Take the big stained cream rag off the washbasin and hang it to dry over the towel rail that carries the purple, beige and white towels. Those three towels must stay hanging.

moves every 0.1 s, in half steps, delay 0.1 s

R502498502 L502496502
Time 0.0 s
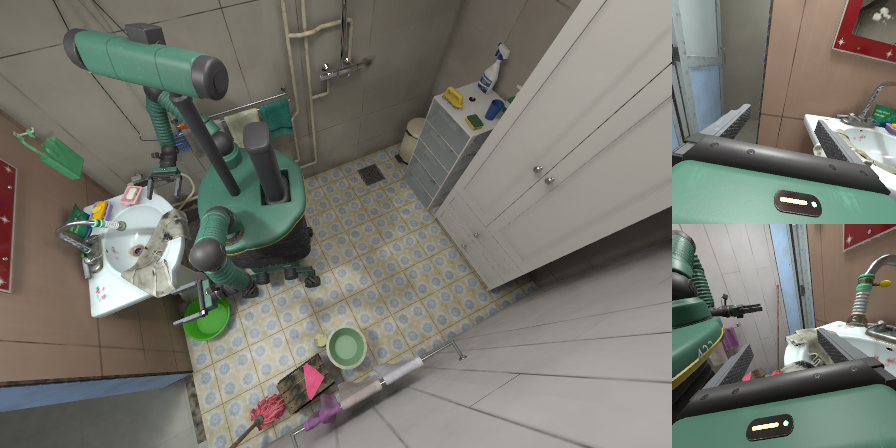C562 R300766428511507401401496489110e314688512 L345765304407509465466504594110e408680326

R500500492504502499500
R497502473509504498494
R493506450517508497500 L502498500
R487508428523512496495
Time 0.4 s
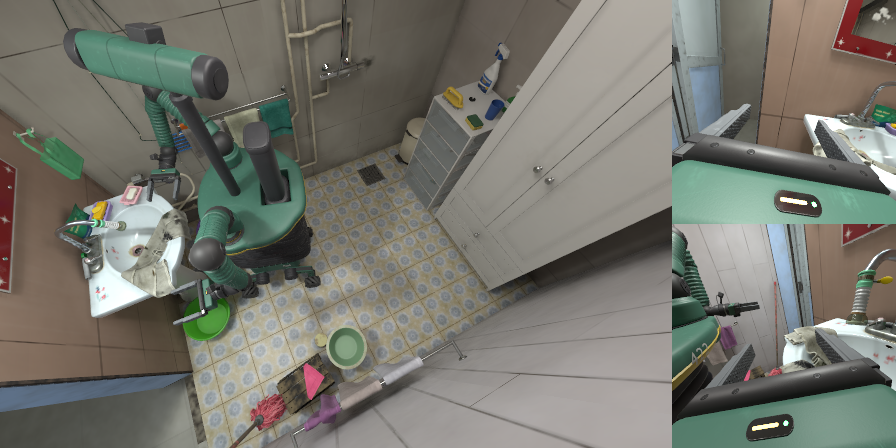C562 R299767423508513401400499492104e315685508 L345764304407510465466504594110e408680326

R483512415529516495500
R484514412532518494495
R484514413532518494500
R484512413532518494496
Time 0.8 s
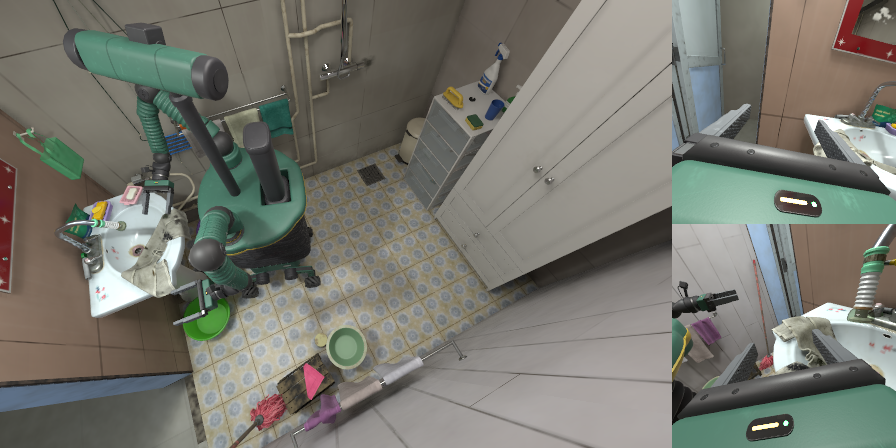C562 R295771404498534406400503503094e317677495 L345765304407510465466504594110e408680326

R484512413534518494500
R485512416534518494495
R485512416534518494500
R485510418532518494496
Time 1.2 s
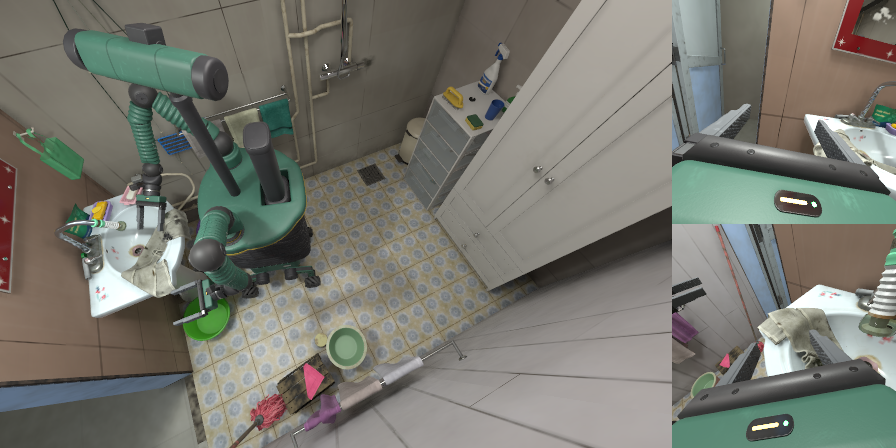C562 R292774386490555417402506516085e321671479 L346765304407510465466504594110e408680326

R483508417532518494500
R483508417534518494495
R485508416533518496500
R483508415531518496496
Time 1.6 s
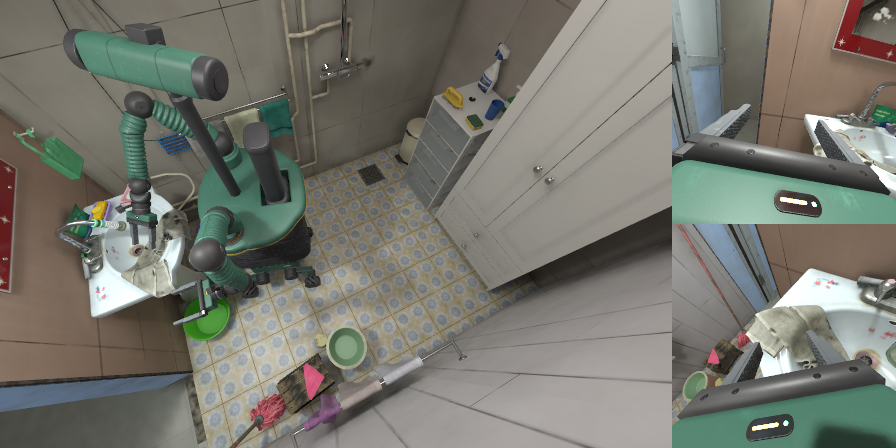C562 R288777368483574434405505529076e320673465 L346765304407510465466504594110e408680326

R483506417531518496500
R484506422529518495500
R490504435523514496500
R493504452517510497500
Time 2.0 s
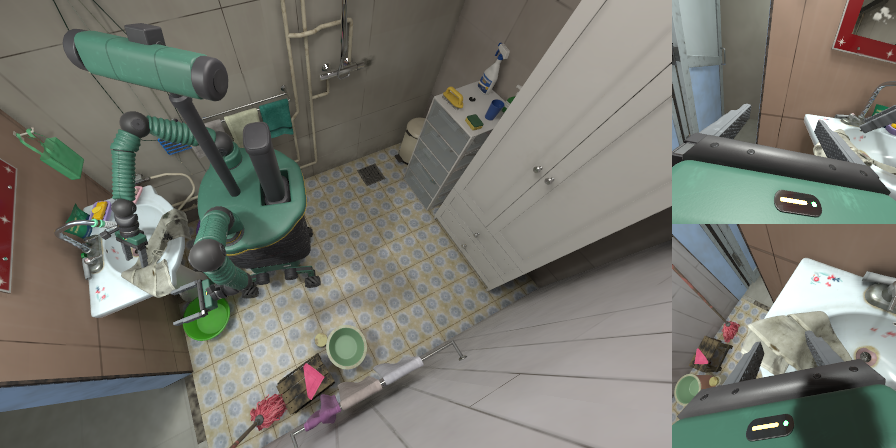C562 R285779351480586453409501541072e315683450 L345765304407510465466504594110e408680326

R495500473511506498500
R498498491504502501497
hold
R501496504
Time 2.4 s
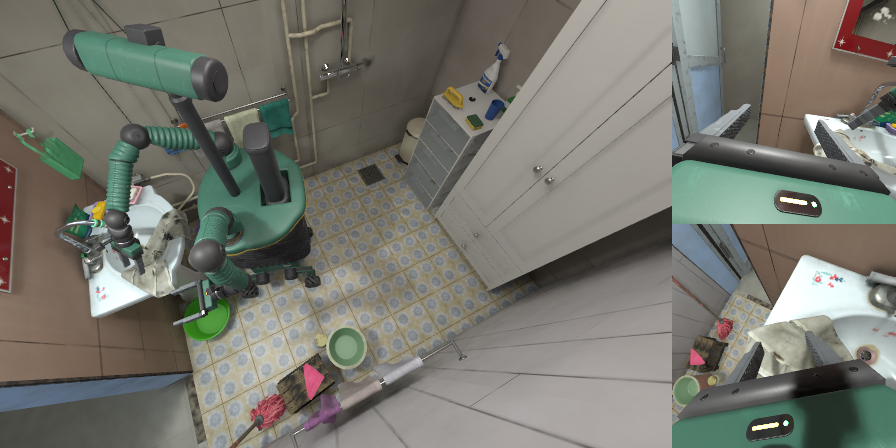C562 R285780347480588458410500543069e315687446 L345765304407510465466504594110e408680326

hold
hold
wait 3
R503494505
hold
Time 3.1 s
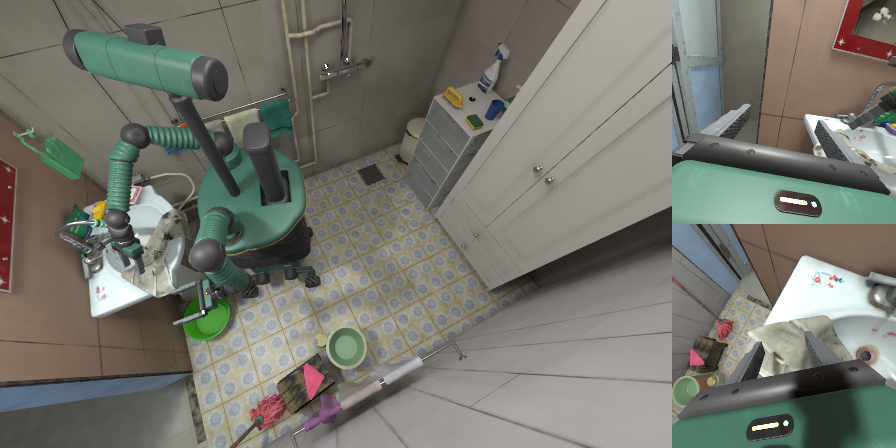C562 R285780348480588458410500543069e315686446 L345765304407510465466504594110e408680326

R501494504
hold
R502496502
hold
R502500500
